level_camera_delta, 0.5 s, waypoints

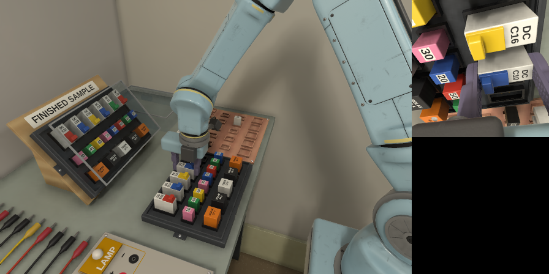R -22 450 509, 0 100 1, -94 -1 35, 45. Base. Camera 1351, 1 57 82, 100 -1 0

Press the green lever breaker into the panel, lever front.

R501494500499500499515
